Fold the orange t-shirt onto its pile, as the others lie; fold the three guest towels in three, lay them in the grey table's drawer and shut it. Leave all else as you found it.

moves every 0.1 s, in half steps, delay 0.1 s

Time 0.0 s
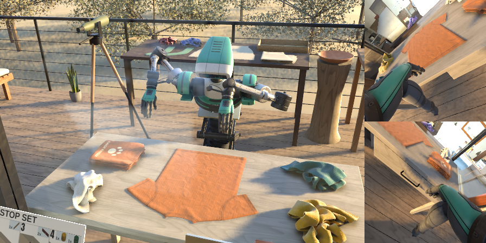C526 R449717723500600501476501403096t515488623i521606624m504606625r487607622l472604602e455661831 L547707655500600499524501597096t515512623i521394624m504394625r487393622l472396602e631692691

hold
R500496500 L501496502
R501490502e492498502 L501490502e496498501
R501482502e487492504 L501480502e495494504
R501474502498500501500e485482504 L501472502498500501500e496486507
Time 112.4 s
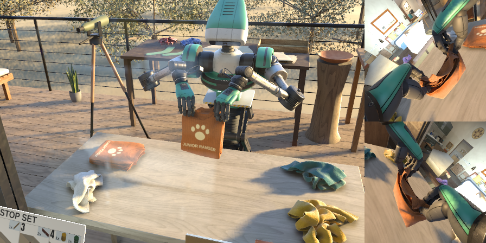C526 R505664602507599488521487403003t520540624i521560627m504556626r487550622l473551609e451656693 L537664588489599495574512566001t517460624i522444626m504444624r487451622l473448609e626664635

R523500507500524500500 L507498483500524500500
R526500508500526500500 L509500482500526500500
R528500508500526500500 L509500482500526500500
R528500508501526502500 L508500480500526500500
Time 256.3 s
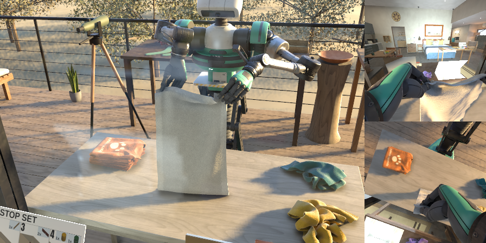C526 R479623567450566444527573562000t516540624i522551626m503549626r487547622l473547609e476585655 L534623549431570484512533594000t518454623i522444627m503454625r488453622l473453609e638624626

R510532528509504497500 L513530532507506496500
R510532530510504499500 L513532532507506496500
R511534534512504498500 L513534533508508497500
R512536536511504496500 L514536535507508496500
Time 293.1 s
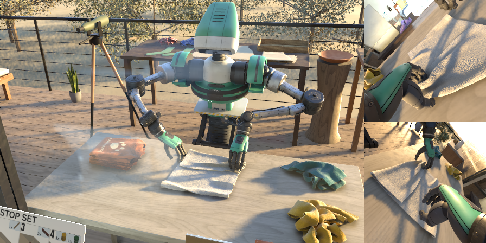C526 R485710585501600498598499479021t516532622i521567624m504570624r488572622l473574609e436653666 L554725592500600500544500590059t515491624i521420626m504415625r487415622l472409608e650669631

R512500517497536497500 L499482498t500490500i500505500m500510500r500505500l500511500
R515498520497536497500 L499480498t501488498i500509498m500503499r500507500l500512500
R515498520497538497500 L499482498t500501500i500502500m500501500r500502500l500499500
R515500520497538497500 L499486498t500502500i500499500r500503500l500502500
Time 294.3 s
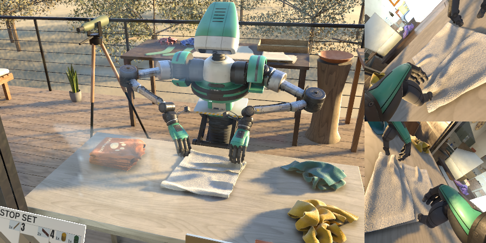C526 R496712598501599490546490412033t515523624i521571625m504571625r488572622l473574609e425647683 L555717590498600496547505588033t515477624i521429625m504428625r487428622l473426609e652665632

R519506525497538497500 L503496491495504504500
R522506527497540497500e508516485 L504496488494504502500
R522508527497540497500 L504496488496504501500
R521508525497538497500 L503496489497504503500
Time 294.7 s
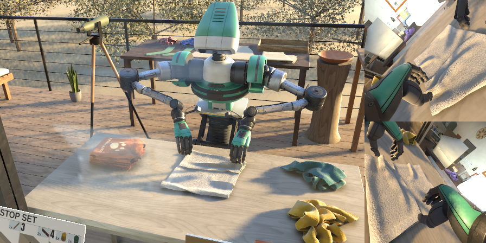C526 R500713604500599487519487403033t515523624i521571625m504571625r488572622l473574609e426651681 L555717588496600492550509586033t515477624i521429625m504428625r487428622l473426609e653664634

R520508523497534497500 L503496489495502504500
R518506523497530499500 L503498489495502504500
R516506522499526498500 L505500490496502501500
R514506516499522498500 L504500492498502501500
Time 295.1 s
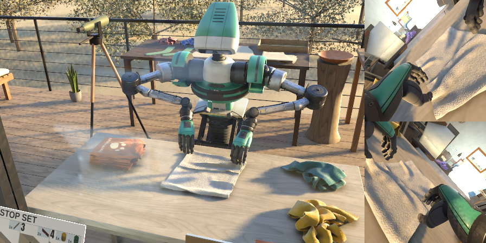C526 R503714608498599485497485401033t515523624i521571625m504571625r488572622l473574609e429655677 L556716586493599490551512585033t515477624i521429625m504428625r487428622l473426609e654664634

R511504513499516498500e516504478 L502500493498502501500
R508502510500512500500
R504502505500508500500 L501500497
hold
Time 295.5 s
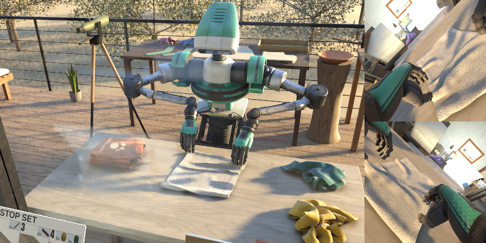C526 R506715611498599485484485403033t515523624i521571625m504571625r488572622l473574609e431656672 L556716584493599488552514584033t515477624i521429625m504428625r487428622l473426609e654663635

hold
hold
B496500500
B483500500
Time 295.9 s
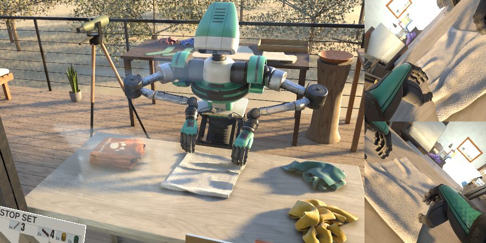C526 R506715611498599485482485403033t515523624i521571625m504571625r488572622l473574609e432657672 L556716584493599488552514584033t515477624i521429625m504428625r487428622l473426609e654663635

R501498504 B469500500
B461500500
B464500499
L501498502498500501500 B477500499
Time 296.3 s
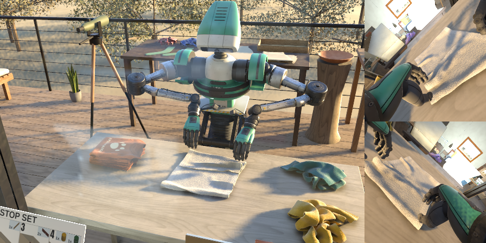C526 R511715626497599484482484403033t515523624i521571625m504571625r488572622l473574609e436657686 L561716599493599488552514584034t515477624i521429625m504428625r487428622l473426609e659663649

hold
hold
hold
hold
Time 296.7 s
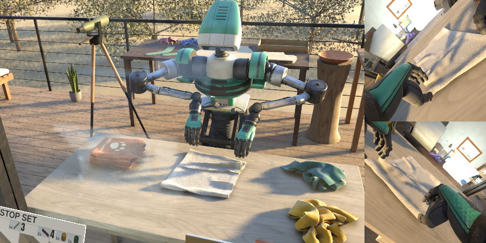C526 R511716627498599485482485403033t515522624i521571625m504571625r488572622l473574609e437657688 L561717599493599488552514584034t515477624i521429625m504428625r487428622l473426609e660663651

hold
hold
hold
hold
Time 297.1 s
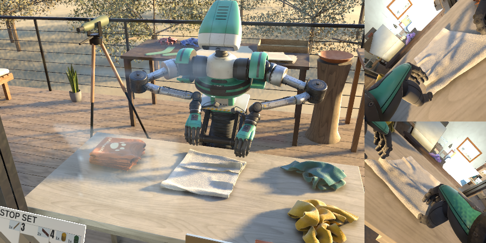C526 R511715627497599485482485403033t515522624i521571625m504571625r488572622l473574609e437657688 L561716600493599488552514584034t515477624i521429625m504428625r487428622l473426609e660663651

hold
hold
R501520502 L499518504
R498542501 L499540503
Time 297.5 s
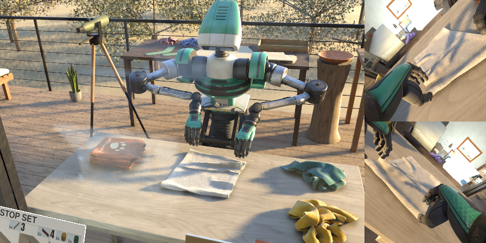C526 R511716627497599485482485403033t515523624i521571625m504571625r488572622l473574609e437657688 L561716600493599488552515584034t515477624i521429625m504428625r487428622l473426609e660663650

R497554499 L499550503
R497548499 L499544503
R500530500 L499526503
L499508503
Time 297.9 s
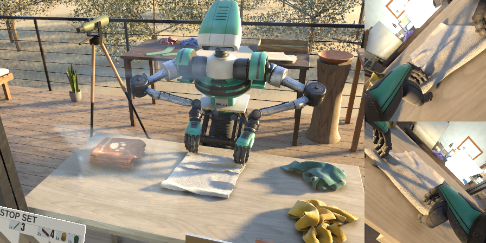C526 R511727627497599485482485403033t515522624i521571625m504571625r488572622l473574609e438662688 L561727600493599488552514584033t515477624i521429625m504428625r487428622l473426609e659667651

hold
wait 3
L501500497m499500500
Lm499501501
hold
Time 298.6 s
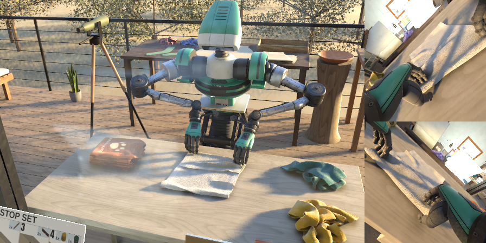C526 R511727627498599485482485403033t515522624i521571625m504571625r488572622l473574609e438663688 L561727600493599488552514584033t515477624i521429625m504428625r487428622l473426609e659667651

hold
R500500500
R500502500 L500502500
R499504498 L500504500m501499500
R499506498
L500502500
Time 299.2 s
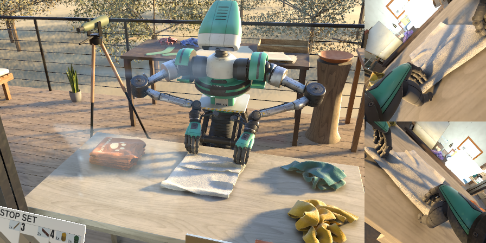C526 R511727627497599485482485403033t515522624i521571625m504571625r488572622l473574609e438663688 L561727600493599487552515584033t515477624i521429625m504429626r487428622l473426609e658667651

R500504500 L500502500
R500504500 L500504500
R500504500
R500504500
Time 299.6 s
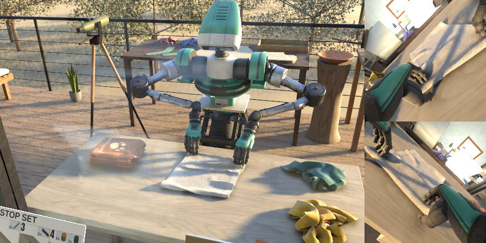C526 R511728627497599485482485403033t515523624i521571625m504571625r488572622l473574609e438663688 L561727600493599487552515584033t515477624i521429625m504429625r487428622l473426609e658667651

hold
Lm499499500
Rm500501500 Li500500501
hold
R499502498t500504500i500496500m500495500r500495500l500495500 L499502498t500496500i500504500m500505500r500506500l500505500
R499502496 L499502496i500507500
R498502494i500496500m500495500r500495500l500495500 L499502496m500505500r500506500l500505500
R499502496t500503500i500496500m500494499r500495500l500495500 L497502497t500497501i500506500m500505500r500506500l500505500
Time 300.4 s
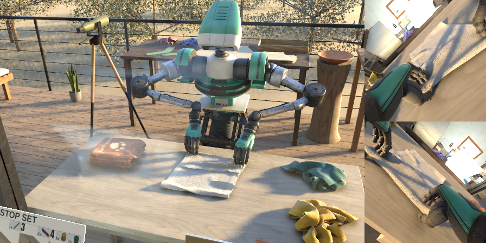C526 R511728626498599485482485403027t515526624i521568625m504568626r488568622l473570609e438663688 L561727599492599487552515584026t515474624i521433626m504432625r487434622l473430609e658668650

R499502496t500503500i500496500m500495500r500495500 L497502497t500497500i500507499m500505500r500506500l500505500
R499502496t500503500i500496500m500495500r500495500l500496500 Lt500496500i500507499m500505500r500506500l500505500
R501502496t500503500i500496500m500495500r500495500l500496500 L499504498t500495500i500507500m500505500r500506500l500505500
R501502496t500504500i500496500m500495500r500495500l500496500 L499504496t500495500i500506500m500505500r500506500l500505500
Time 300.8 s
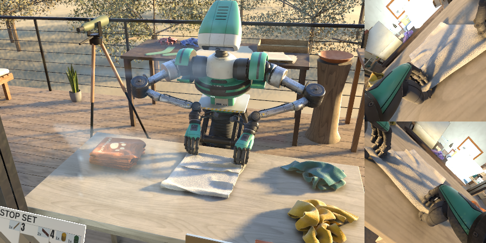C526 R510728625497599485482485403019t515529624i521563625m504563626r488562622l473565609e438663688 L560727599492599487552515584018t515472625i521439626m504437625r487440622l473436609e658668650

R499502496i500495500m500495500r500494500l500496500 L499504496t500494500i500507500m500506500r500506500l500505500
R499504496t500504500i500495500m500494500r500494500l500496500 L499504496t500497499i500509499m500506499r500506499l500505500
R499504496t500504500i500495500m500494499r500494500l500496500 L499504496i500504499m500506499r500506499l500505500
R499504496t500505500i500495500m500494499r500494499l500496500 L499504496m500506500r500506500l500505500
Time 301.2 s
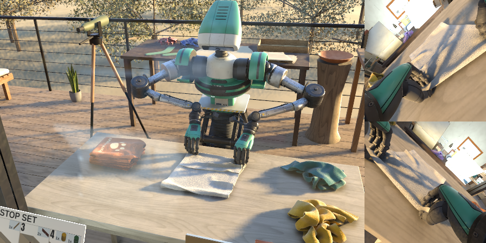C526 R510728625497599485482484403013t515531624i521559626m504559626r487556622l473560609e439663687 L560727598492599487552515584015t515472626i521443627m504442626r487447622l473442609e657668649

Rt499506500i500494500m500499500r500494499l500496500 Lm500506500l500505500
Rt499506500i500494500r500494500l500496500 Lm500506499l500505500
Rt499508499i500493499m500501500r500496500l500496500 L500506500t500494499i500503499m500502499
Rt499505499i500496499m500499500l500495500 Lt501479494i499511496m501506497
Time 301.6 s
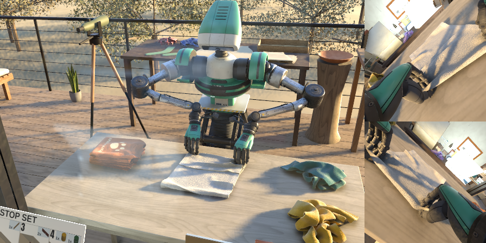C526 R510728624497599485482484403007t516533626i521555627m504556626r487550622l473555609e439663687 L559727597492599487552515584013t516473625i521444626m503446626r487452622l472448609e657669649

R498504501t500521493i499488495m500494498l500495500 Lt503465486i499518492m501509495l500501500
Rt503535484i498480491m501490496 Lt504461480i499522489m501512494
Rt505544476i498476488m501488494 Ll500501500
Rt504544476 Li498522490
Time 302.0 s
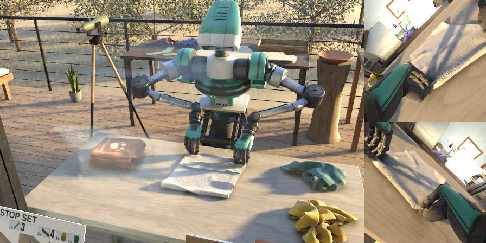C526 R510728624498599485482484403001t517535625i522552626m504552624r487548622l473549609e439663687 L559727597492599487552515584000t516463623i521446625m504450624r487453622l473450609e657669649

Lt504465481i499523489m501510495
L502504499i499524489
Lt504464481i498524489m502510496
Li498525489
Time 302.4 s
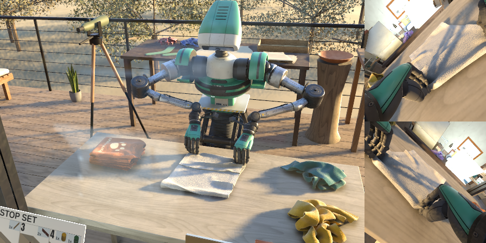C526 R510728624498599485482484403001t517536625i522553626m505551624r487548622l473549609e439663687 L559727597492599487552515584000t516462623i521447626m502452624r487453622l473451609e657669649

R497502499 L503502501t504463480m503510495
R499496496 L503498501t504462480i497525488m503510495
R498488494502502499500 L502490499502498499500t504461479i497525488m503510495
R496478493 L499482496504498499500
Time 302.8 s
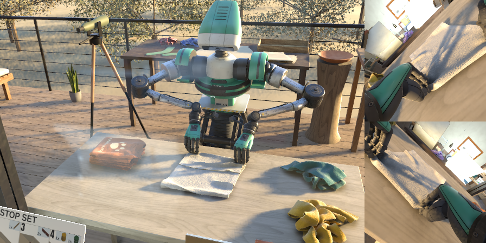C526 R510727624498599485482485403001t517536625i521553626m505551624r487547622l473549609e439663687 L559726598492599488552514584000t516463624i522448626m503453624r487453622l473451609e657668649

R495468491504502501500 L498472494i496526487m503511494
R496462487 L497464492503498497500t504460478
R494456481504502499500 L496460489503498497500
R493456479504502499500e497474497 L493458485503498497500
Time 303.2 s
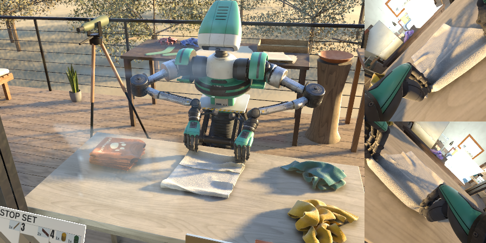C526 R509721621497599488481487403000t517537625i522553626m505551624r487547622l473549609e438659687 L559720596494599490551512585000t517463624i522449626m503454625r487453622l473451609e656667647

R492456477506502498500e500470494 L493458485503496497500
R492458475 L492458484504496499500
R490458472504502501500 L494462481506498498500
R489458468504502501500 L492462477505498496500
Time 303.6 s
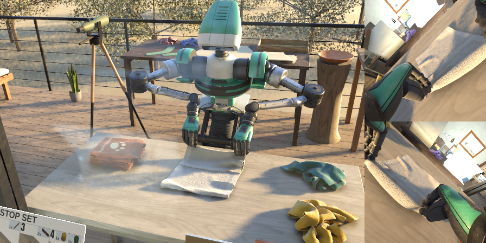C526 R508713617499600491480490403000t517537625i522553626m505551624r487547622l473549609e438655686 L558712593495600492549509587000t517463624i522449626m503454625r487453622l473451609e654666645

R487460467506502498500 L491460473503496497500
R485462463506502498500 L489462472504496499500
R484464459504502499500 L487464468504496499500
R483464455504502501500e510478486 L487464462503496497500
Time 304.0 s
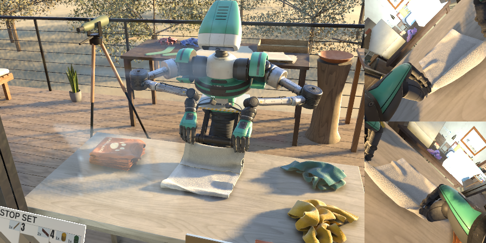C526 R505704610499600495478495403000t517537625i522553626m505551624r487547622l473549609e439651684 L556704588497600495547505588000t517463624i522449626m503454625r487453622l473451609e650666640

R482464453504502501500e510478486 L487466460503498497500
R481466451504502499500e512482485 L486466458504498499500
R483470455504502499500 L487470462504496499500
R485474461 L488474466
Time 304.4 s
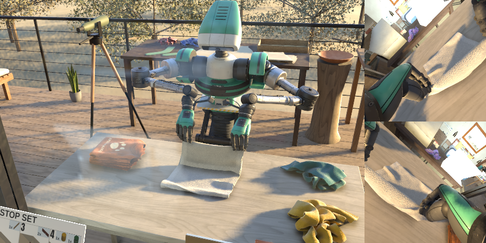C526 R501697600499600498477498403000t517537625i521553626m505551624r487547622l473549609e442647681 L553697580499600499546502589000t516463624i522449626m503454625r487453622l473451609e643665635

R490482470502502499500 L489482474501498497500
R492488477 L494488481
R496492487 L496492489
R498496494500500500500
